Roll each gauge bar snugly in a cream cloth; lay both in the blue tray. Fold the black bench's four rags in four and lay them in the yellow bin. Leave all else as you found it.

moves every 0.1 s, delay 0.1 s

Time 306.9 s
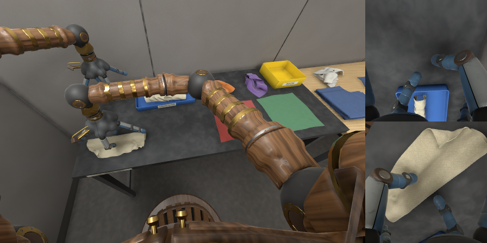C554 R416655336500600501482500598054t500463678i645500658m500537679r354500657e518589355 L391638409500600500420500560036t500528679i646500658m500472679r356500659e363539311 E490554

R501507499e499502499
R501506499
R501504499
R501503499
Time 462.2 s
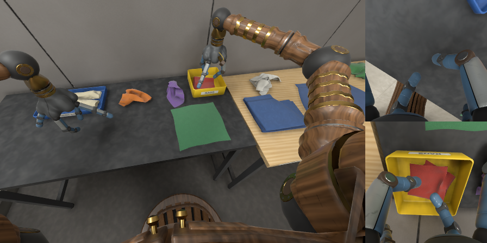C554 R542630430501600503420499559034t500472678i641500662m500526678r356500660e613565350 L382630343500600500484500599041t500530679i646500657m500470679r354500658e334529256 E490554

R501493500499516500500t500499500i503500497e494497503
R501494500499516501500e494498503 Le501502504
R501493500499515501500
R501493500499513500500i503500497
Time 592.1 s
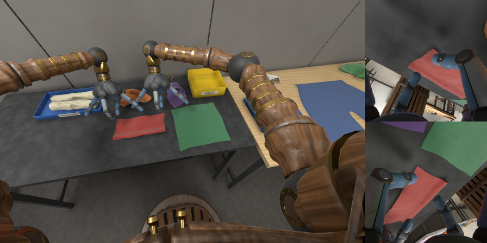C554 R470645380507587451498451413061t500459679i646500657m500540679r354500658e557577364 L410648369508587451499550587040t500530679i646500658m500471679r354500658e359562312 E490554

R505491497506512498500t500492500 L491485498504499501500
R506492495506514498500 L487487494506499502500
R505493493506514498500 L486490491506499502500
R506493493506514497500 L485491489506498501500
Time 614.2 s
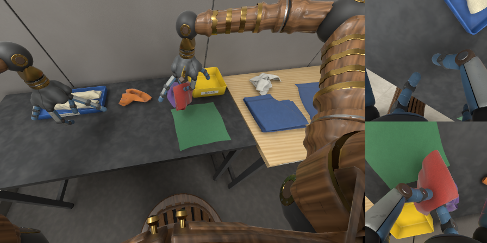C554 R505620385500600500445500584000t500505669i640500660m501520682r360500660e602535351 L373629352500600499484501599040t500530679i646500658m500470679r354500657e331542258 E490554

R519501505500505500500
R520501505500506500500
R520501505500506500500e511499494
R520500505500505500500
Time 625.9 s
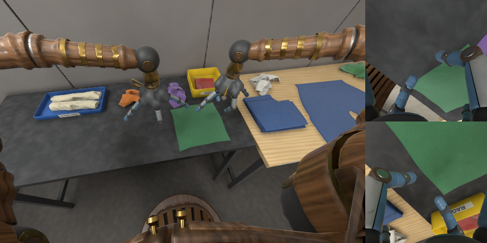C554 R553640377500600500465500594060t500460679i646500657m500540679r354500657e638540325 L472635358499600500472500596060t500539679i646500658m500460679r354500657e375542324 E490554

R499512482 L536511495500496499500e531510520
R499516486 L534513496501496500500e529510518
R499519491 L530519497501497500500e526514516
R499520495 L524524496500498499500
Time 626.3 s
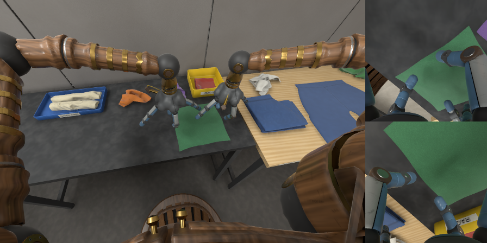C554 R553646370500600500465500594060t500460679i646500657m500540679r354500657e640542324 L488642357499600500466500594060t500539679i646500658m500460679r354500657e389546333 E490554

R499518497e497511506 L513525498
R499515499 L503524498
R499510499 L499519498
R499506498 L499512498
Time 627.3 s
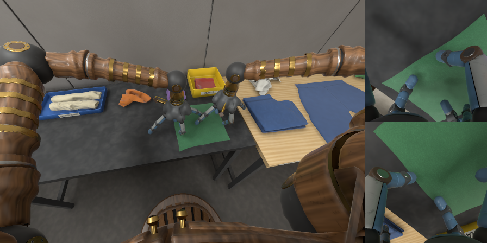C554 R552656370500600500465500594060t500460679i646500657m500540679r354500657e639548326 L493655356500600499465500594060t500539679i646500658m500460679r354500657e395555337 E490554

R499499499 L498499499
R498499499 L497499499
hold
hold
hold
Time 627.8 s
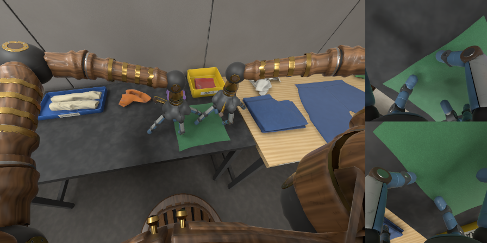C554 R552656370500600500465500594060t500460679i646500657m500540679r354500657e639548326 L493655356500600499465500594060t500539679i646500658m500460679r354500657e395555336 E490554

R499501499 L500502499
R499503499 L500505499
R499505499 L499506499
R499504499 L499505499
R499502498 L499503499
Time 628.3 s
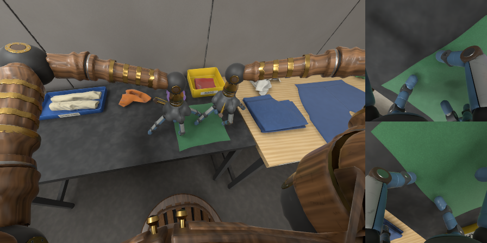C554 R552657370500600500465500594060t500460679i646500657m500540679r354500657e639549326 L493657356500600499465501594060t500539679i646500658m500460679r354500657e395556337 E490554

hold
R500499499
hold
hold
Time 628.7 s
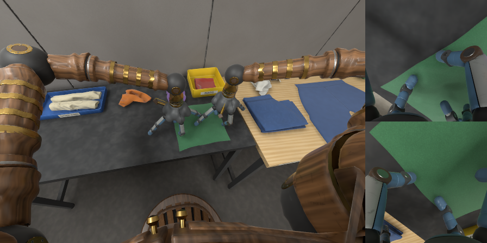C554 R552658370500600500465500594060t500460679i646500657m500540679r354500657e639550326 L493658356500600499465500594060t500539679i646500658m500460679r354500657e395557337 E490554

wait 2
R499500499 L499500499
R499501499 L499501499
R499502499
R499502499
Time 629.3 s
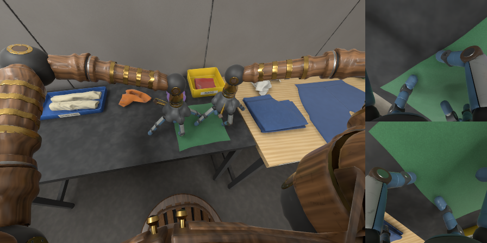C554 R552659370500600500465500594060t500460678i646500657m500540679r354500657e639550327 L493658356500600499465500594060t500539679i646500658m500460679r354500657e395557337 E490554

L500500499
L500501499
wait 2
L499501499
Rt500500501
Lt500501500
hold
R499501499t500499501 Lm500500501
hold
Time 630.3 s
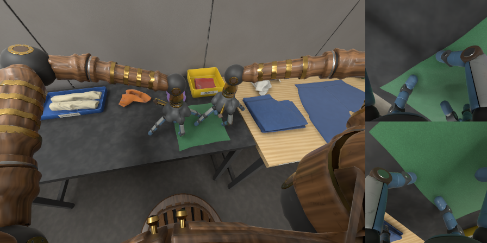C554 R552659370500600499465501594059t500461679i646500657m500540679r354500657e639550327 L493659356500600500465500594060t500540678i646500658m500460678r354500657e395557337 E490554

hold
Rt500505500m500495500 Lt500496500m500505500
hold
Rt500505500m500495500 Lt500496500m500505500
Rt500505500m500495500 Lt500496500m500504500
Rt500504500m500495500 Lt500496500m500504500
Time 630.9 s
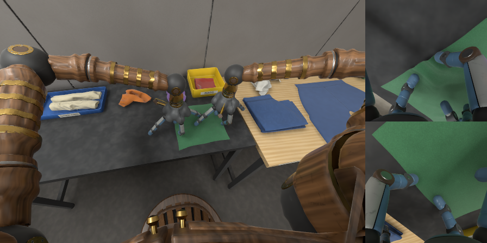C554 R552659370500600499465501594049t500466679i646500657m500535679r354500657e639550327 L493659356500600499465501594051t500536679i646500658m500465679r354500657e395557337 E490554

Rt500504500m500495500 Lt500496500m500504500
Rt500504500m500495500 L499500499t500496500m500504500
Rt500504500m500495500 Lt500496500m500504500
R500502498t500503501m500495500 Lt500496500m500504500
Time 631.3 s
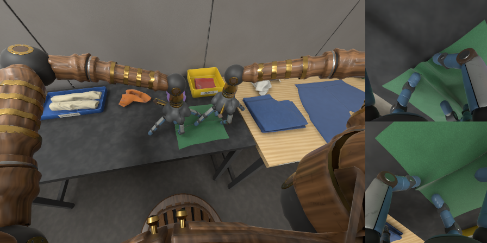C554 R552659370500600500465500594038t500472678i646500657m500529679r354500657e639550327 L493659356500600500465500594042t500531679i646500658m500470678r354500657e395557337 E490554

Rt500503501m500495500 Lt500496500m500504500
Rt500503501m500496500 Lt500496500m500504500
Rt500504501m500495500 L499501499t500496500m500504500
R499501500t500504501m500495500 Lt500496500m500504500
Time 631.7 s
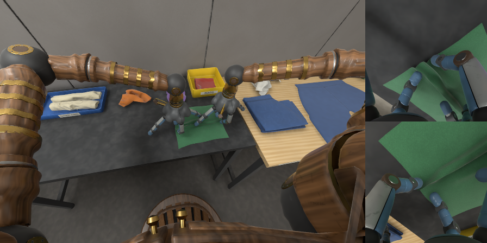C554 R552659370500600500465500594025t500479678i646500657m500523679r354500657e639550327 L493659356500600500465500594031t500526678i646500658m500475678r354500657e395557337 E490554

Rt500504501m500495500 Lt500496500m500504500
R499502499t500504500m500495500 Lt500496501m500504501
Rt500504500m500495500 L500500498t500496501m500504501
Rt500504501m500495500 Lt500496500m500504500
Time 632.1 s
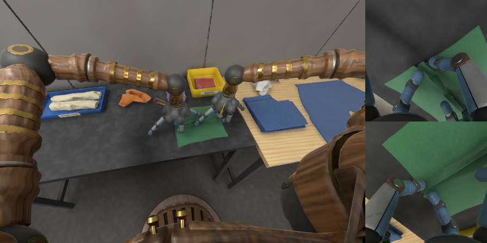C554 R552659370500600500465500594012t500485678i646500657m500517679r354500657e639550327 L493659356500600500465500594021t500520679i646500658m500480679r354500657e395557337 E490554

Rt500503501m500495500 Lt500494500m500505500
Rt500503501m500495500 L499501499t500495500m500505500
Rt500504500m500494499 L499501499t500495500m500504500
Rt500499500m500494499 Lt500495500m500505500
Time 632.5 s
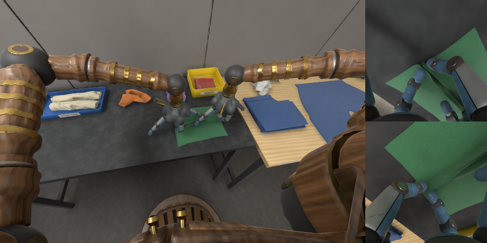C554 R552658370500600500465500594005t500489679i646500657m500514680r354500657e639550327 L493659356500600500465500594010t500515679i646500658m500485679r354500657e395557337 E490554

R500502499t500499500m500493499 Lt500495500m500505500
Rt500503498i499500501m500494497 L499502499t500495500m500505500
Rt500509496i494500505m500489493r505500505 Lt500494499
Rt500514493i493500506m500483488r508500506 L499502499t500497498
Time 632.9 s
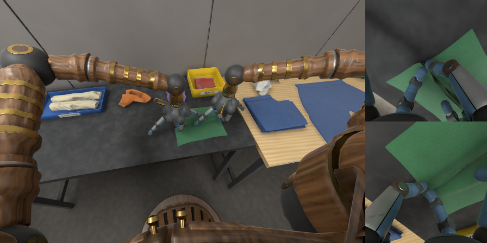C554 R552658370500600500465500594001t500489679i646500657m500510680r354500657e639550327 L493658356500600500465500594002t500511680i646500658m500489680r354500657e395557337 E490554

Rt500514493i492500506m500481488 Lt500491495i497500502m500511494r502500502
Ri492500506r510500508 L499502499t500487492i493500506m500518489r506500505
Ri492500506r506500504 Lt500484491i492500506m500521487r508500506
Ri492500505r503500502 Li492500506r508500506
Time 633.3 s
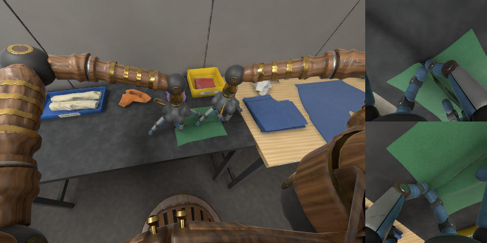C554 R552658370500600500465500594000t500492679i637500665m500511679r366500668e639550327 L493658356500600499465500594001t500510680i643500660m500490680r356500659e395557337 E490554

Ri492500505r502500501 Li492500506r508500506
Ri492500505r505500503 L499502498i492500505r508500505
Ri492500505 Li492500505r508500505
Ri491500505r505500503 Li492500505r508500505
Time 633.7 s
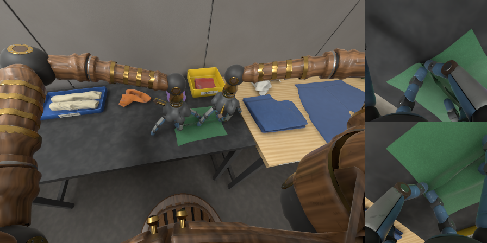C554 R552658370500600500465500594000t500492679i627500671m500511679r371500671e639550327 L493658356500600500465500594000t500510680i633500668m500490680r367500667e395557337 E490554

Ri492500504r504500502 Li492500505r507500504
Rr504500502 L499503499i492500505r507500504
Ri496500502r503500502 Li491500504r507500504
Rr504500502 L499502499i493500503r506500503
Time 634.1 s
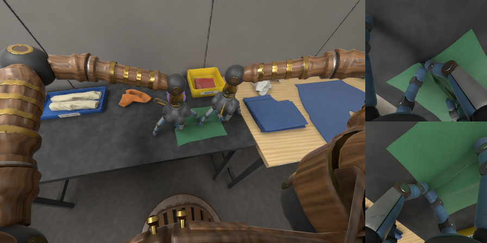C554 R552659370500600500465500594000t500492679i618500676m500511680r377500674e639550327 L493658356500600500465500594000t500510680i622500674m500490680r377500673e395557337 E490554

Rr503500501 Li495500502r506500503
R499503498r501500500 Lr505500503
Rr502500500
R500502499r503500501
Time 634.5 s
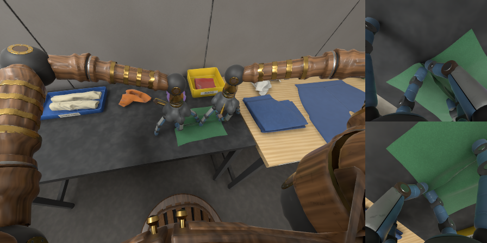C554 R552659370500600500465500594000t500492679i616500677m500511679r380500676e639550327 L493658356500600500465500594000t500510680i616500677m500490680r383500676e395557337 E490554

Rr504500501
L499503499
hold
L499502499
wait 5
R499498499 L499499499
R499493499 L499494500
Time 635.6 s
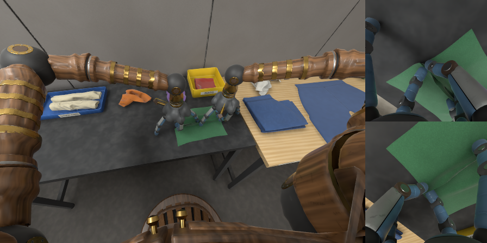C554 R552658370500600500465500594000t500492679i616500677m500511680r385500677e639550327 L493658356500600499465500594000t500510680i616500677m500490680r385500677e395557337 E490554

R499488500500499500500 L498488501
R500483501 L498484501501499500500
R499481502 L498482502
R498481503t500513492 L497481503
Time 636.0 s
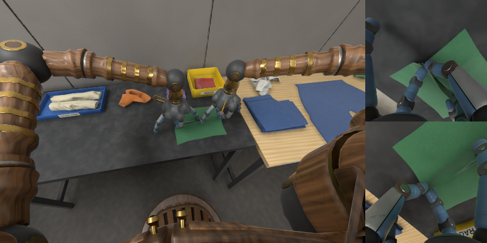C554 R552653371500600500464500593000t500492679i616500677m501511679r385500677e639548325 L492653357500600500464500593000t500509680i616500677m500490680r385500677e394554336 E490554

R498481506e494489503 L497481506
R498481508 L498482508
R497482508 L497483508
R497483509 L497483508
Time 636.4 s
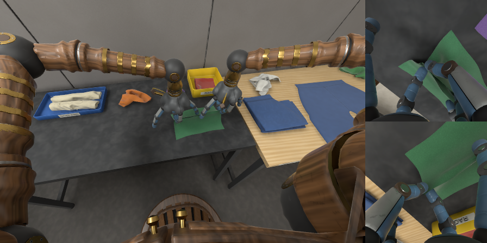C554 R551644374500600500464500593000t500492679i616500677m501510679r385500677e638542325 L491644361500600500464500593000t500509680i616500677m500490680r385500677e393549335 E490554

R497482509 L497482508
R497482509 L497483509
R497482508 L496483509
R497482509e492491505 L496483508
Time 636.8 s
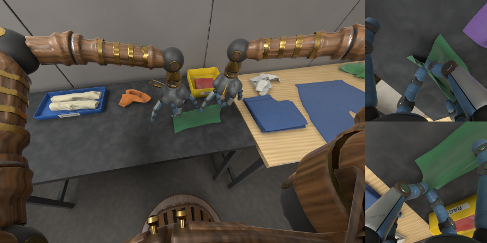C554 R550637378500600500464500593000t500492679i616500677m501510679r385500677e637540326 L491638365500600500464500593000t500509680i616500677m500490680r385500677e393546334 E490554

R497483509 L497483508
R497483509500500499500 L497483508
R498484507 L497485507
R498487505500500500500 L497488505
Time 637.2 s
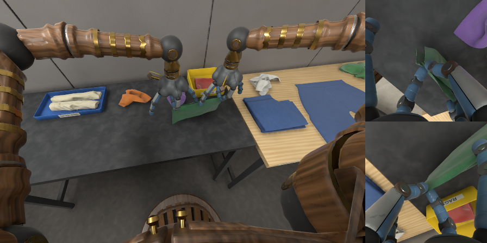C554 R549630383500600500464500593000t500492679i616500677m501510679r385500677e635536327 L490630369500600500464500593000t500509680i616500677m500490680r385500677e393542334 E490554

R498491503 L498491504
R498494502 L499493502
R499496501
L499499499
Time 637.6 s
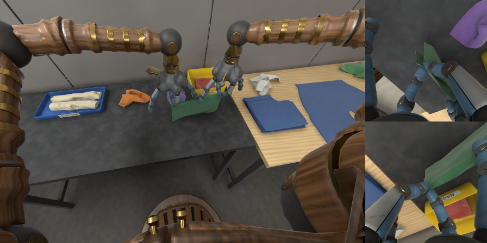C554 R549626384500600500464500593000t500492679i616500677m501510679r385500677e634534327 L489627370500600500464500593000t500509680i616500677m500490680r385500677e393540333 E490554

hold
hold
hold
hold
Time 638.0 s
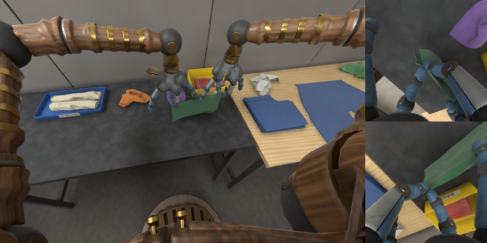C554 R549626384500600500464500593000t500492679i616500677m501510679r385500677e634534327 L489627370500600500464500593000t500509680i616500677m500490680r385500677e393540333 E490554

hold
hold
hold
L499499499
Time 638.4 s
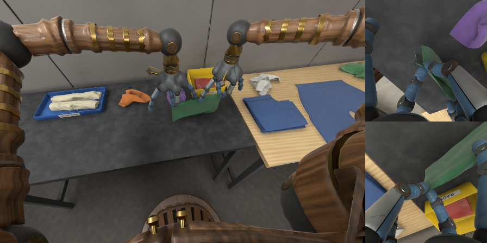C554 R549626384500600500464500593000t500492679i616500677m501510679r385500677e634534327 L489627370500600500464500593000t500509680i616500677m500490680r385500677e393540333 E490554

hold
hold
hold
hold
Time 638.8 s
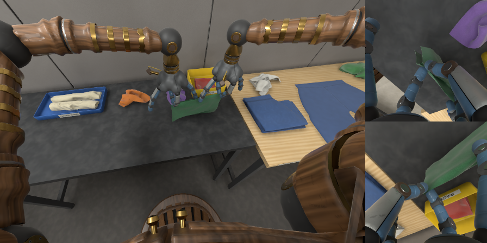C554 R549626384500600500464500593000t500492679i616500677m501510679r385500677e634534327 L489627371500600500464500593000t500509680i616500677m500490680r385500677e393540333 E490554

hold
hold
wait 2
L499499498
R500498496 L500497496
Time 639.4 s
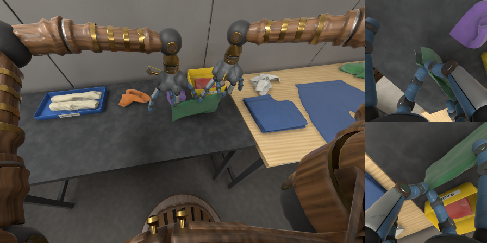C554 R549626384500600500464500593000t500492679i616500677m501510679r385500677e634534327 L489627371500600500464500593000t500509680i616500677m500490680r385500677e393540333 E490554

R501496492 L501495493
R501493489 L501494489
R502492486e503493494 L502492486
R503492484 L502492484
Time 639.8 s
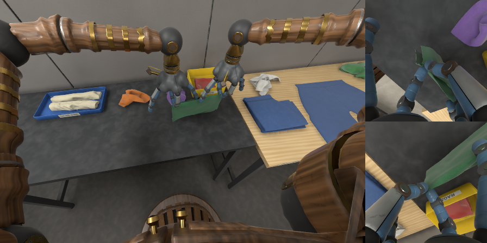C554 R549625382500600500464500593000t500492679i616500677m501510679r385500677e635534326 L490625368500600500464500593000t500509680i616500677m500490680r385500677e392539333 E490554

R503493483 L503493483
R503496482 L503496483
R504498482 L504498482
R504499482 L504498482
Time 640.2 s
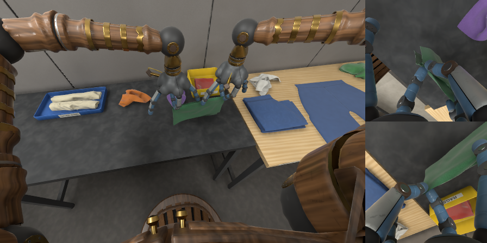C554 R551623374500600500464500593000t500492679i616500677m501510679r385500677e639531320 L491623360500600500464500593000t500509680i616500677m500490680r385500677e392536332 E490554

R504499482e505497492 L503499481
R503499481e504496492 L503500481
R503499481e505498492 L503500481
R503499482e506502493 L503499481
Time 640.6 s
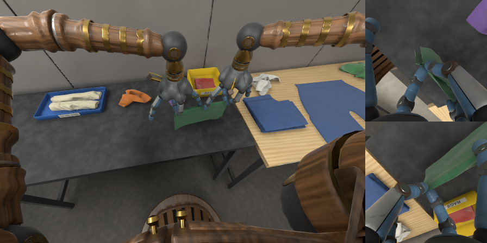C554 R553622367500600500464500593000t500492679i616500677m501510679r385500677e641529316 L493623354500600501464499593000t500509680i616500677m500490680r385500677e392535332 E490554

R503499482e509512494 L503499482
R504500482e512520494 L504500482
R504500482e510515494 L504501481
R503500481 L503501481
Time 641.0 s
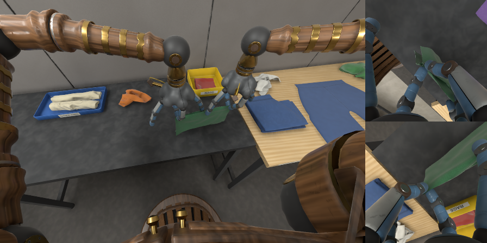C554 R555622360500600500464500593000t500492679i616500677m501510679r385500677e646532312 L495623346500600500464499593000t500509680i616500677m500490680r385500677e393534332 E490554

R503502482 L502502482
R502507486 L502507486
R501512491 L501512491
R499515499498500499500 L499515499498500499500
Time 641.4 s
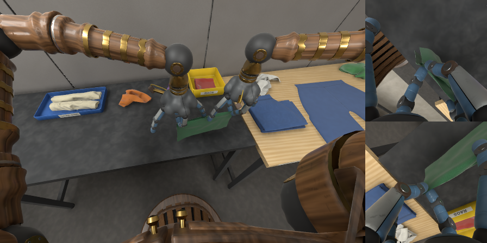C554 R556624353500600500464500593000t500492679i616500677m501510679r385500677e648535309 L496625339500600501464499593000t500509680i616500677m500490680r385500677e395534333 E490554

R498515505497500499500 L498515505497500499500
R497514509497500499500 L496514509497500499500
R496513510497500499500 L496513509497500499500
R496512510497500499500e491507516 L496512510497500499500
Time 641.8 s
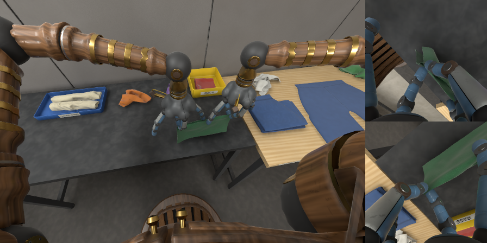C554 R556631354501600496464504593000t500492679i616500677m501510679r385500677e647539313 L496632340501600497464503593000t500509680i616500677m500490680r385500677e394539333 E490554

R496510511497500499500 L496511511497500499500
R497510512497500499500 L496511513497500499500
R496510513497500499500 L496510513498500499500
R496510513498500499500 L496510513498500499500
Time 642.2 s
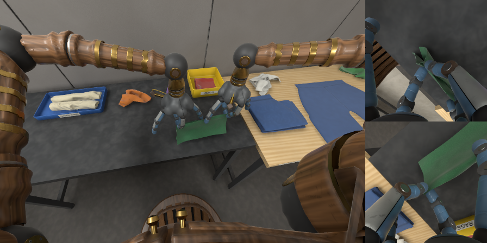C554 R555637361502599490464510593000t500492679i616500677m501510679r385500677e642544321 L495637347502600491464509593000t500509680i616500677m500490680r385500677e393546334 E490554

R496510513498500499500 L496510513497500499500
R496510513497500499500 L496510513497500500500
R496510512497500499500 L496510513497500500500
R496510513498500499500e489507514 L496511513497500499500
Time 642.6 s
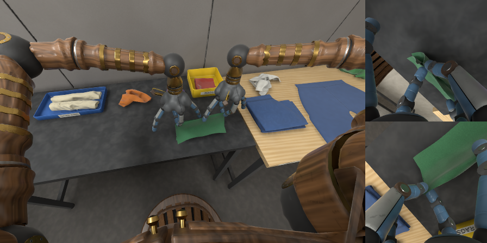C554 R553642366503599486464515592000t500492679i616500677m501510679r385500677e639547326 L493642352503599486465514593000t500509680i616500677m500490680r385500677e393550335 E490554

R496509513498500499500e488507514 L495510512498500499500e499517502
R495509512497500499500e488510514 L495510512498500499500e500516502
R495510512497500499500e488512514 L496510513497500499500
R496510513498500499500e487511514 L496510513497500499500
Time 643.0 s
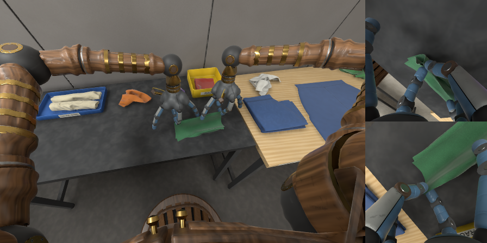C554 R552647372505598481465519591000t500492679i616500677m501510679r385500677e634550332 L492647358504598482465518592000t500509680i616500677m500490680r385500677e393556336 E490554

R497510514498500499500e486510514 L496511513498500499500
R496510513497500499500e487511513 L496511513498500499500
R496510512497500499500e486510513 L496510512497500500500
R496508510 L496508510498500500500
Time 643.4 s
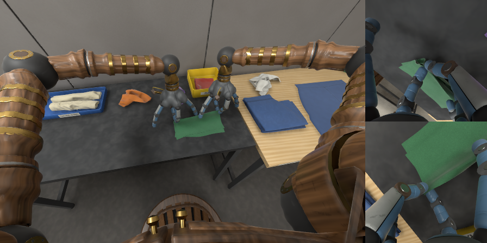C554 R550652379506597475465525590000t500492679i616500677m501510679r385500677e628555338 L490652365505597476465524591000t500509680i616500677m500490680r385500677e395562337 E490554

R497506508499500499500 L497506509499500499500
R498504506499500500500 L498504506499499499500
R498503504 L498503503
R498501501500500500500 L498501501500500500500
